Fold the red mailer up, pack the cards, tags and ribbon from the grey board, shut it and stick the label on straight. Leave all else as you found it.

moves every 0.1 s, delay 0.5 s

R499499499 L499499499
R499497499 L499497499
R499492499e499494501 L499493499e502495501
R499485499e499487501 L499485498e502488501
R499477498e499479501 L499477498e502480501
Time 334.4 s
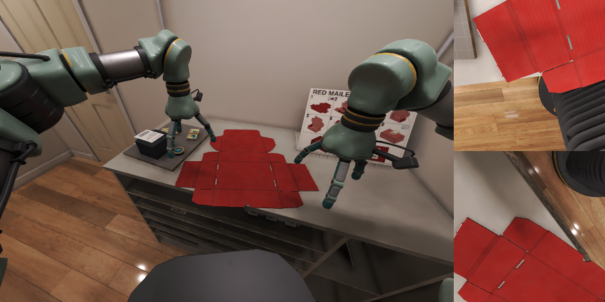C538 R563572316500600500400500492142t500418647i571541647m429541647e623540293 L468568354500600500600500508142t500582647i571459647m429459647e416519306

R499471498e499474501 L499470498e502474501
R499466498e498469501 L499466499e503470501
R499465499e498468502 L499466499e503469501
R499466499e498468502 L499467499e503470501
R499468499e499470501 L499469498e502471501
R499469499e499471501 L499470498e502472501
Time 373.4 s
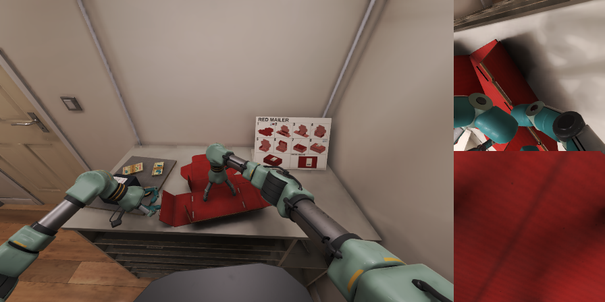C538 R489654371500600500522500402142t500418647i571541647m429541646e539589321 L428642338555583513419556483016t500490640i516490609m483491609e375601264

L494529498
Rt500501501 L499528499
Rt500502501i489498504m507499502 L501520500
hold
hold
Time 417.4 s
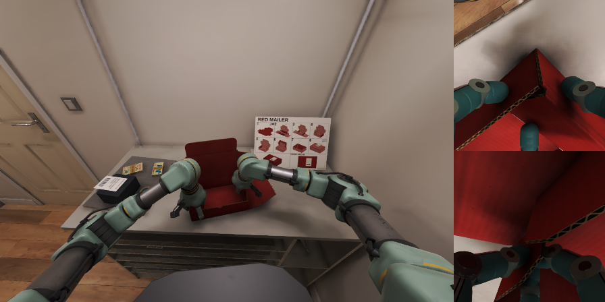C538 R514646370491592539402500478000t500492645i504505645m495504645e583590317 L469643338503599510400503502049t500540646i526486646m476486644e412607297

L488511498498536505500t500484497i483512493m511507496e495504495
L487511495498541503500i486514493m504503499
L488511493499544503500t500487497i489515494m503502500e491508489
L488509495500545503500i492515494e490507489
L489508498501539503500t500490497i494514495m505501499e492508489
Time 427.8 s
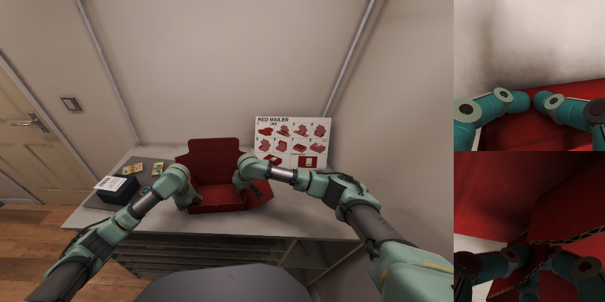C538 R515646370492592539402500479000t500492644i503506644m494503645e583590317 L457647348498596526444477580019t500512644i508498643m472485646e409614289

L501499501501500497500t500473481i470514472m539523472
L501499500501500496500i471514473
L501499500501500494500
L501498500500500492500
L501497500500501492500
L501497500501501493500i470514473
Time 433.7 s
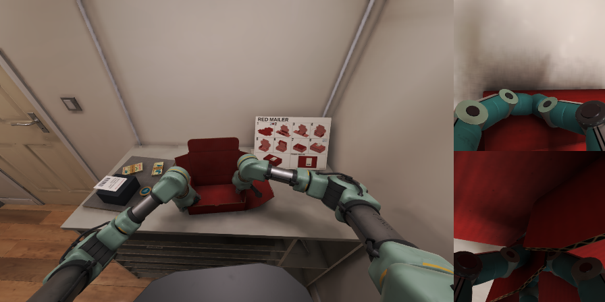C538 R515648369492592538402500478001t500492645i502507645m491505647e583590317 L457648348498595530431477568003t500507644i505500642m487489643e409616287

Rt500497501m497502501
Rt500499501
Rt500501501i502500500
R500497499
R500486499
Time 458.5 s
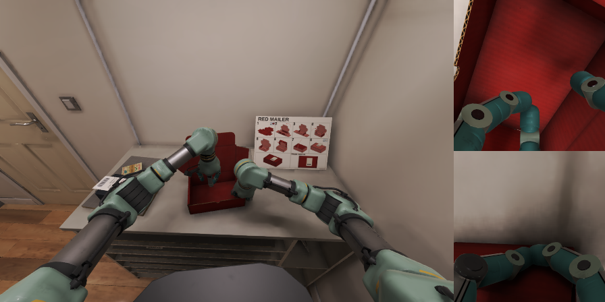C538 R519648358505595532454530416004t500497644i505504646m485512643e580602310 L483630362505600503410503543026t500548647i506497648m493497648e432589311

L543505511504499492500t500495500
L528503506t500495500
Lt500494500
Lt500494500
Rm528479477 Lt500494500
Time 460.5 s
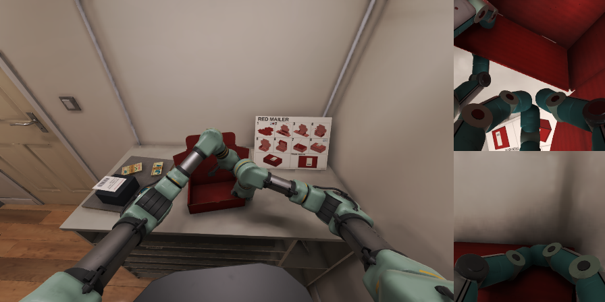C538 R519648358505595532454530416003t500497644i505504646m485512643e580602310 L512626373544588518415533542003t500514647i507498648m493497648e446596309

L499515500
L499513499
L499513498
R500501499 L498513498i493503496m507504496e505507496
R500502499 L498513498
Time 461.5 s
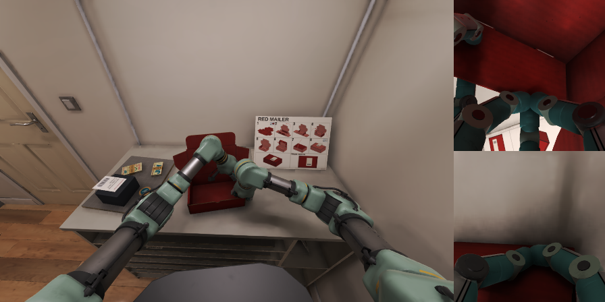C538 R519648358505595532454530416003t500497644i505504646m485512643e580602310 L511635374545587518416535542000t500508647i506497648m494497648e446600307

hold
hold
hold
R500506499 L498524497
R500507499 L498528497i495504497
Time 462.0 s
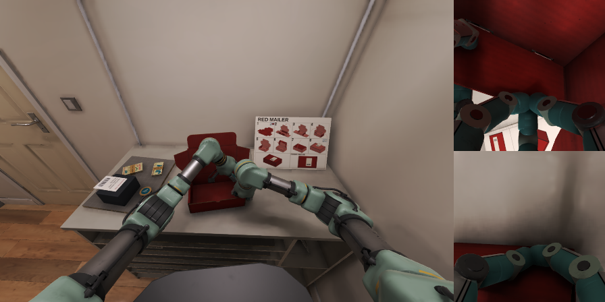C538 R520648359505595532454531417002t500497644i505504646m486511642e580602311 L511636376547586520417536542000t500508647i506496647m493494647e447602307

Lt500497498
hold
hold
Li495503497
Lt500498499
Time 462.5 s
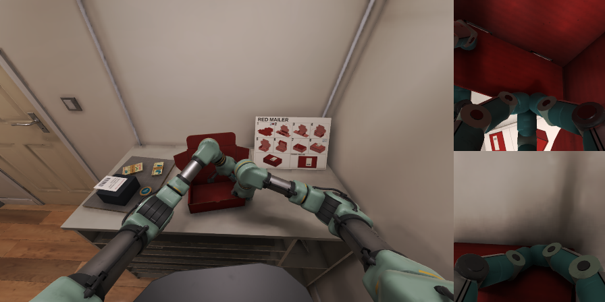C538 R520648359505595532454531417002t500497644i505504646m486511642e580602312 L511636376548585520417537542000t500508646i506496647m493493646e446602307

L499525496
hold
hold
hold
R500501499 L499510497498500502500
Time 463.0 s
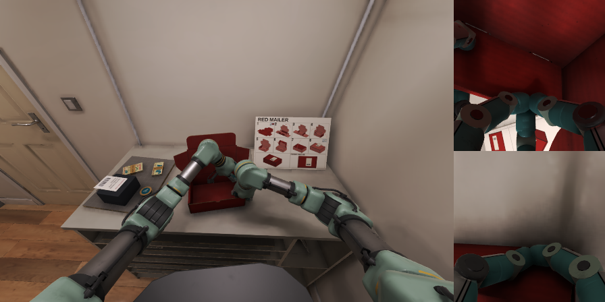C538 R520649360505594532454531417002t500497644i505504646m486511642e580603312 L511637377549585520417537543000t500508646i506496647m493492646e446603307

R500499500500501500500 L500494498499500500500t500502499i500500498m502505499
R500499505500504500500 L500477499500500500500t500513500i512494500m491499501
R499498511500508500500 L499462499t500522500i521488500m482494500
R499499516500511500500t500528478m526480478 L489457497501500500500t500520501i520488501m481491501
R498498517501511500500 L475465493i514492500m486492500
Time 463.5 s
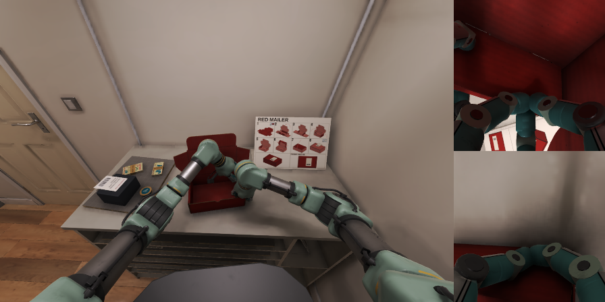C538 R520649360505595532454531417002t500497644i505504646m486511642e580603312 L511637377549585520417537542000t500508646i506496647m493492646e446603307

R498499513501509500500 L465476491i506496500m493496500
L464481492
L473487494
R500499500i461477458m525478478
L494496497t500499500i499501500
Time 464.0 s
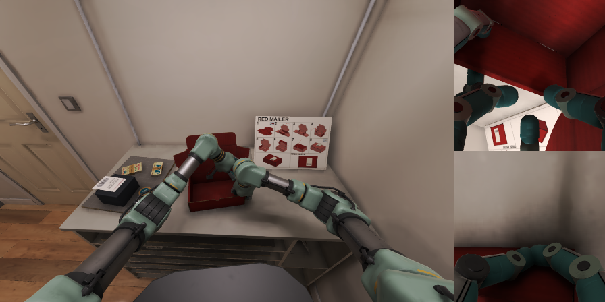C538 R519649360507595531449530419002t500498644i505504646m487512642e578601311 L510629375549585520418538542033t500527646i521488647m480489647e444600307

hold
hold
hold
hold
hold
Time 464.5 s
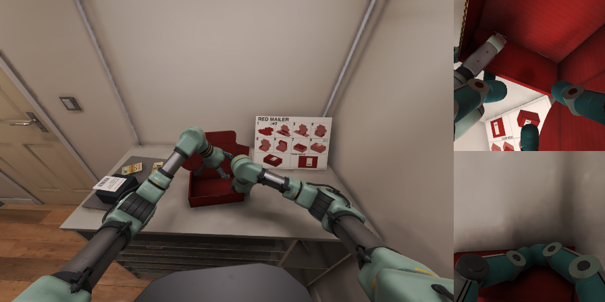C538 R519649364509595531443531424002t500498644i505504646m487512643e575601312 L499622373549585520417538542046t500531647i527484647m473485647e434599307

R501499498
hold
hold
Rt500526480i463477462m523480481
Rt500522485i468480471m517483487
Rt500520487i470481474m515484489
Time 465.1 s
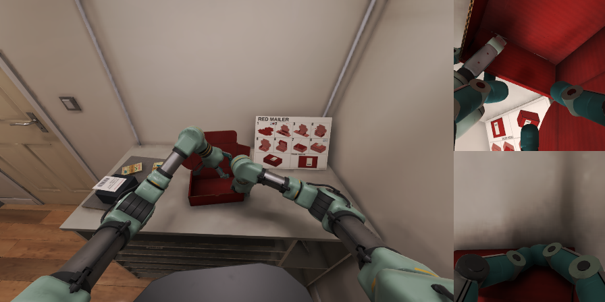C538 R519649364509594531443531424002t500498644i505504646m487512643e575601312 L498622372549585520417538542044t500530647i526485647m473485647e433599307

Rt500522485i468480471m517483487
R500499499499498501500t500512493i482489487m509491494 L489499496499497501500t500508500i507496500m494496500
R499499499497495502500t500500499i499500500m501500500 L468499491496491504500t500517500i514492500m486492500
R499498499495491503500t500499500i501501500m499501500 L445499488493485507500t500524500i521488500m480488500e465498494
R498498499494489503500t500498500i502501500m498501500 L429499490491481509500t500520500i518489500m482489500
R498498499493488504500t500497499i502502499m498502500 L421499492489480509500
R498498499493489504500t500488500i509505499m492504501 L418499495489479510500
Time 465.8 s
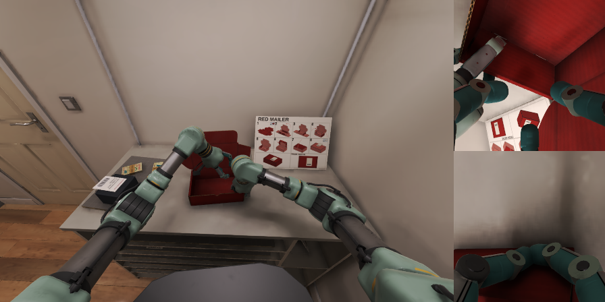C538 R520649364509595531443531424003t500497644i505504647m486512643e576601312 L498622373549585520417538542044t500530647i526485647m473485647e433599307

R499495499494491503500t500476501i517509499m480509502 L417499496489478510500
R500490499496494502500t500470502i523513500m475512503 L417499497489478510500e461479493
R500483499t500474501i522512500m477511502 L417499496489478511500e466479493
R500474499m487506501 L417499496489478511500
R500466499m496501500 L417499496489478511500
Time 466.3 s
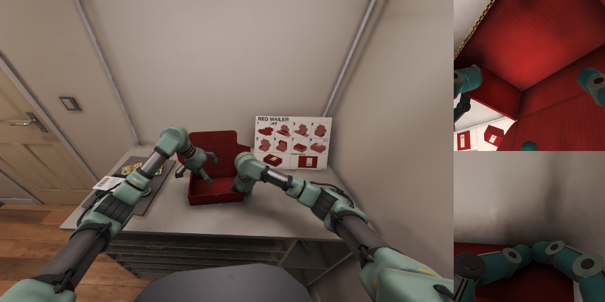C538 R519649364502597525452523415010t500493644i509506647m483514644e577600312 L475622369536591520407532520095t500556647i548472647m452472647e420597304

R500459498t500498500m502498500 L417500497489478510500
R500458499m505497500 L417499497489478510500
R500461499m506496500e500478510 L418499497489478510500
R507463492501500501500m505496500 L432499497491482509500
R520462480504499503500 L456499497494489506500
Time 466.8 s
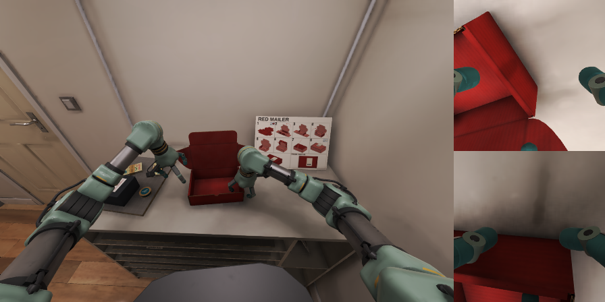C538 R519643364498598520457518411072t500459646i535520647m456526647e578597313 L441623368517598514403519487097t500557647i549471647m451471647e403589301

R534460470507498505500
R546459464509498507500 L495498497499498502500
R552459463510497509500
R554460463510497509500
R555461464510497509500e564490454
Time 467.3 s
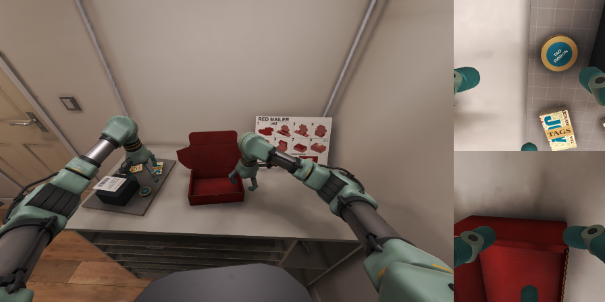C538 R521627362498598522457519411069t500458646i536521647m462521647e583586317 L408623368502600501410502457097t500557647i549471647m451471647e394579299

R554461464510497509500e563490447
R545467470508498507500
R529478480506498504500
hold
hold
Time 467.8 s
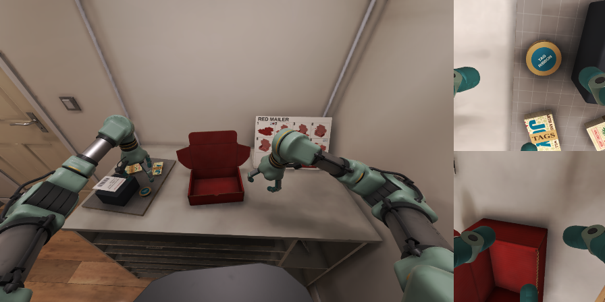C538 R537612350487593534458525413069t500458646i536521647m463521647e604581308 L406623367500600500411500455097t500557647i549471647m451471647e393578299

R500498500500500500500
hold
hold
R500498498
hold
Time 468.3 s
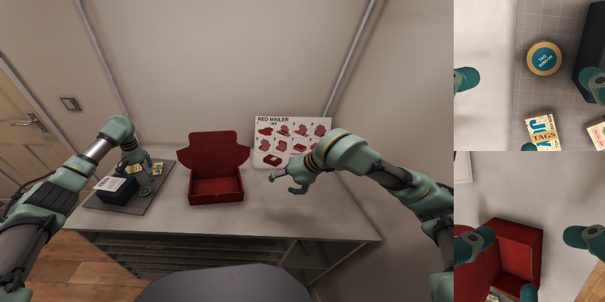C538 R550603342479588542458530414069t500458646i536521647m463521647e622577292 L406623368500600500411500455097t500557647i549471647m451471647e393578300

R500498498 L501497498
hold
hold
hold
B500501499
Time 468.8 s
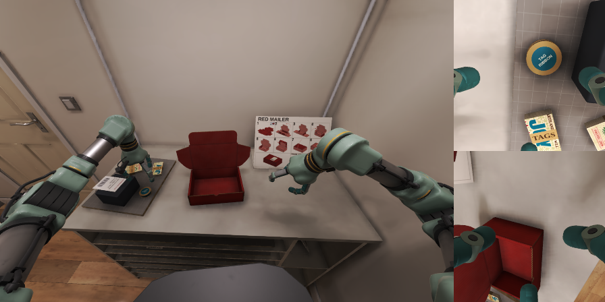C538 R551602342479589542458530414069t500458646i536521647m463521647e623577291 L406623368500600500411500455097t500557647i549471647m451471647e393578299

B503507494
B507519484
B513533473
B518545463
B521553456
B523557453
B523557453
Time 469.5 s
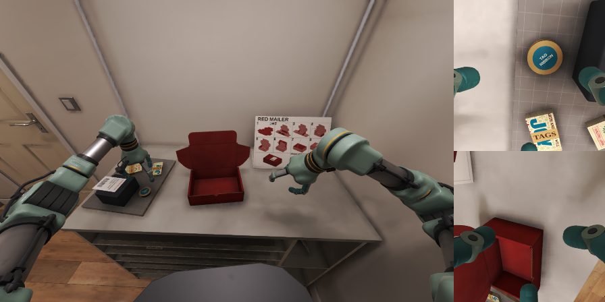C538 R550602342479588542458530414069t500458646i536521647m463521647e622577292 L406623368500600500411500455097t500557647i549471647m451471647e392578300

B521553456
B517544463
B513533472
B508519483
hold
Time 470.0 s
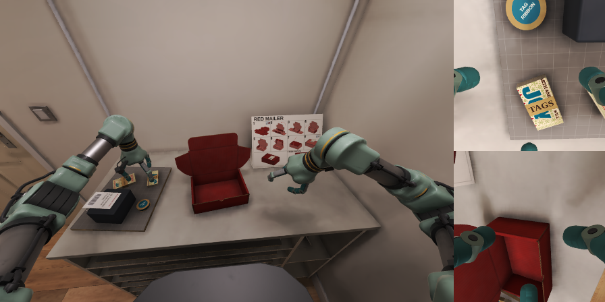C538 R550602342479589541458530414069t500458646i536521647m463521647e622577292 L406623368500600500411500455097t500557647i549471647m451471647e394578300

hold
hold
hold
hold
hold
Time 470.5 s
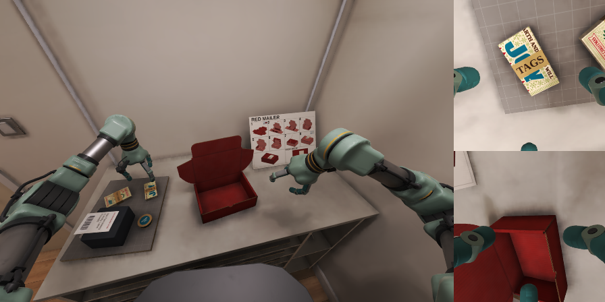C538 R552602341480589541458530414069t500458646i536521647m463521647e625577290 L408623367500600500411500455097t500557647i549471647m451471647e396578299

hold
hold
hold
L503515497
L503533497
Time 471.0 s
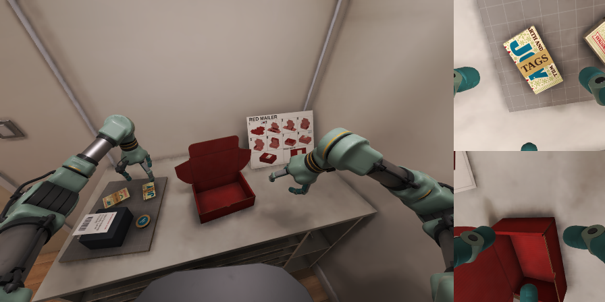C538 R550602342479588542458530414069t500458646i536521647m463521647e622577292 L406623368500600500411500455097t500557647i549471647m451471647e392578300

L503548497
L503550497
L503537497
hold
hold
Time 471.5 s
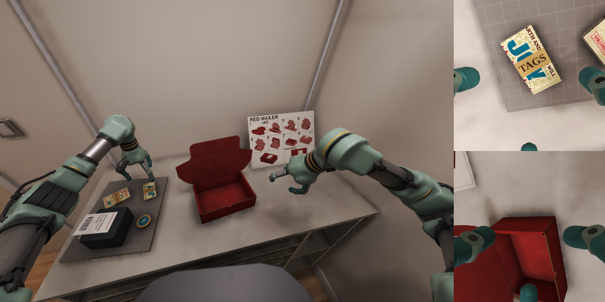C538 R551602342479589541458530414069t500458646i536521647m463521647e623577291 L407623368500600500411500455097t500557647i549471647m451471647e393579299

L500500498
hold
hold
hold
L500499499
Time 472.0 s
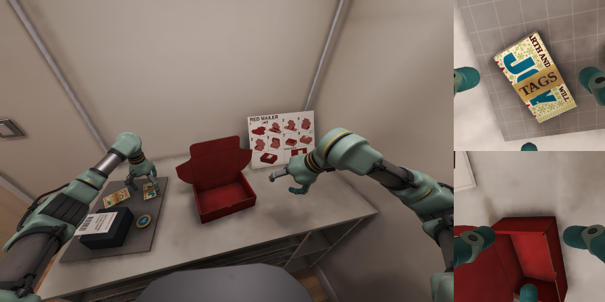C538 R551602342479589541458530414069t500458646i536521647m463521647e623577291 L408640367500600500411500455097t500557647i549471647m451471647e396588297

L499499499
hold
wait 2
L500508499t500495500i497502500m503502500
L501518499t500494500m504502500
L501524498
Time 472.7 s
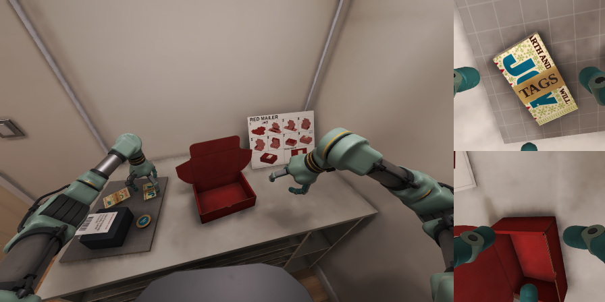C538 R551602342479589541458530414069t500458646i536521647m463521647e623577291 L408641367500600500411500455097t500557647i549471647m451471647e396588297

L501523498i496502500m504502500
L500516498t500498500i496502500m504503500
L500509499t500497500i496502500m504503500
Lt500496500i496502500m504503500
Lt500496500i496503500m504502500
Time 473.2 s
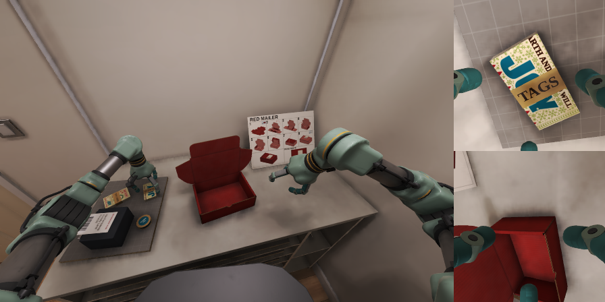C538 R551602342479589541458530414069t500458646i536521647m463521647e623577291 L408644367500600500411500455091t500552647i547473647m453473647e397589297

L500499498t500495500i496503500m504502500
Lt500495500i496503500m504502500
Lt500495500i496503500m504503500
Lt500498500i495503500m504503500
Lt500500499m500501500
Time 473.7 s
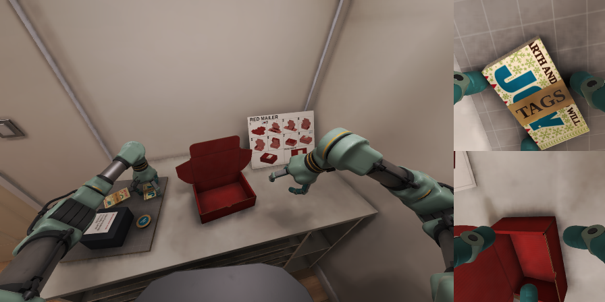C538 R551602342479589541458530414069t500458646i536521647m463521647e623577291 L408650367500600500411500455080t500548647i542475647m459476647e398592297

Li495503499
Li495503500m499500500
Li495503500
Lt500497500i497502499m504502499
Lt500492499i493505498m509505498
Lt500488498i489508496m515508496
Lt500487498i488509496m512508497
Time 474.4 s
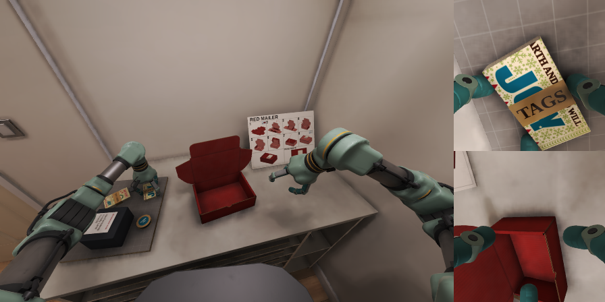C538 R551602342479589541458530414069t500458646i536521647m463521647e623577291 L408650367500600500411500455070t500545646i535479647m462479647e398592297

Lt500485497i488511496m509508498
Lt500484497i492510497m506509498
L500497499t500486498i494511498m504509499
L500493499
L500484499
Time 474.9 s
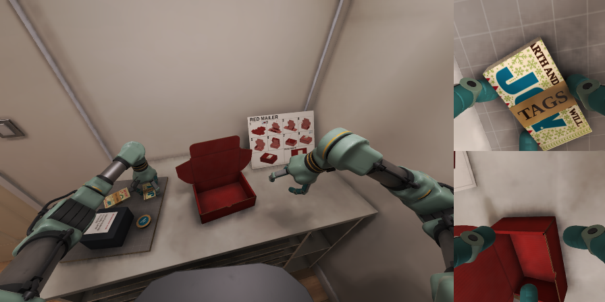C538 R551602342479589541458530414069t500458646i536521647m463521647e623577291 L408650367500600500411500455060t500544646i529481646m470480645e398592297

L501463498i491508496m509507497
L502443496
L512434486
L524439472500501500500
L537458456499502500500t500486497i494510497m505508497
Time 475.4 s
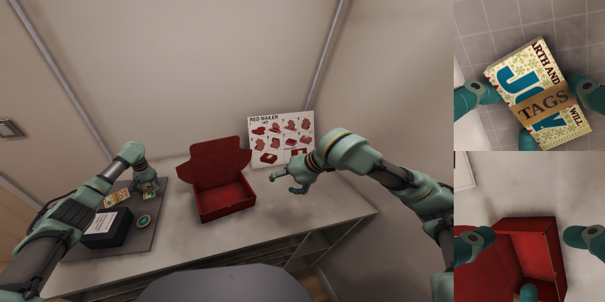C538 R551602342479589541458530414069t500458646i536521647m463521647e623577291 L408649367500600500411500455058t500544647i527482646m471481646e398592297

L546477444499503500500
L552492437499503500500
L555498437499503500500
L561500445499503500500e501500501
L568499458498503499500e517501515
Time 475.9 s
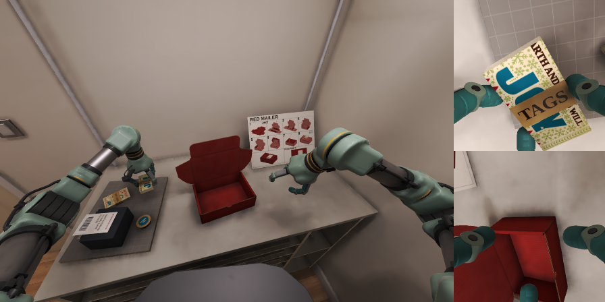C538 R551602342479589541458530414069t500458646i536521647m463521647e623577291 L412629363500600501410500455055t500544647i525481645m474481645e392584296

L574499482499503499500i495511497m504509498e536502529
L576499504499503499500e552501539
L577499521499503500500e564501542
L576499529e571500541
L576499532500503500500e576501536
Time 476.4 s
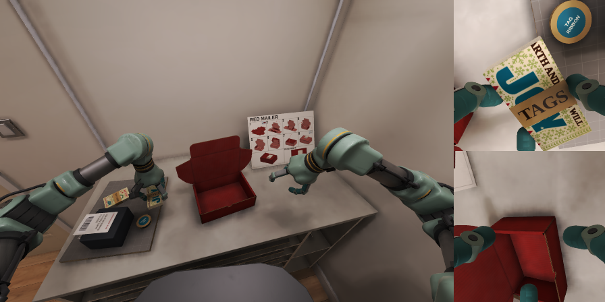C538 R551602342479589541458530414069t500458646i536521647m463521647e623577292 L433625341499600501409499459055t500544647i525481645m474481645e385581291

L574500532e577501530
L567509529501503499500e574509521
L557517524i496511498m503509499e567515512
L537517515
L519511507
